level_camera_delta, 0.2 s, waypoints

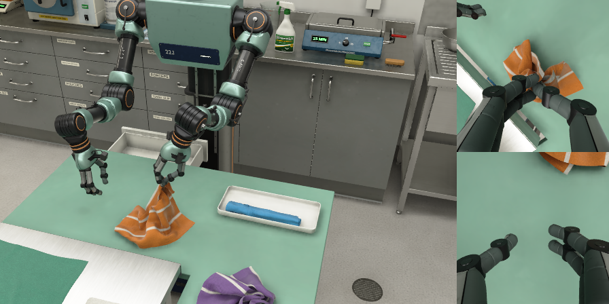R -410 964 1265, 26 96 -3, -28 5 -96, 40, tips 0 -29 146, 12 28 146, -12 28 147. L -187 869 1169, -39 92 2, 87 36 33, 0, tips 0 8 144, 12 1 146, -12 -2 145. Base. Camera 1884, 1 55 84, 100 -1 0

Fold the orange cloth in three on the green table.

R500500500500500500501t500499500i500500500m500500500 L494475498501498509500t500478487i500519489m500516491 B500500500
